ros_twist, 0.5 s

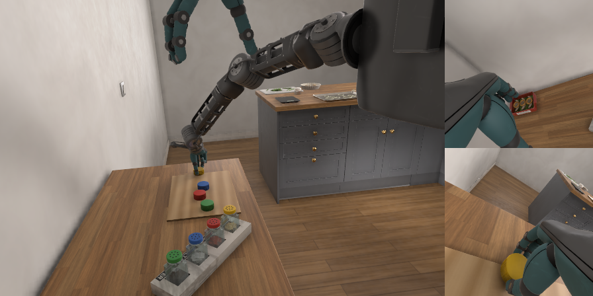R 224 -843 28, 0 0 -100, -57 -82 0, 38, tips 16 21 124, 24 75 125, 5 74 124, -10 40 61. L 455 -59 573, 0 0 -100, -100 0 0, 96, tips 15 12 123, 21 -106 124, 4 -106 125, -13 -107 122. Base. Camera 639 349 591, -39 -85 -35, -90 43 -6

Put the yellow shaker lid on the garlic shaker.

right_twist: {linear: {x: 0.006, y: 0.034, z: 0.061}, angular: {x: 0.00, y: 0.00, z: 0.04}}
right_gripper: {position: 0.024}
right_thumb: {thumb_x: 0.000, thumb_y: 0.000, thumb_z: 0.000}
right_index: {index_x: 0.000, index_y: 0.002, index_z: 0.000}
right_middle: {middle_x: 0.000, middle_y: 0.000, middle_z: 0.000}
right_ring: {ring_x: 0.000, ring_y: 0.003, ring_z: -0.006}
left_twist: {linear: {x: 0.000, y: 0.000, z: 0.000}, angular: {x: 0.00, y: 0.00, z: 0.00}}
left_gripper: {position: 0.096}
left_thumb: {thumb_x: 0.000, thumb_y: 0.000, thumb_z: 0.000}
left_index: {index_x: 0.000, index_y: 0.000, index_z: 0.000}
left_middle: {middle_x: 0.000, middle_y: 0.000, middle_z: 0.000}
left_ring: {ring_x: 0.000, ring_y: 0.000, ring_z: 0.000}
cmd_vel: {linear: {x: 0.000, y: 0.000}, angular: {z: 0.000}}
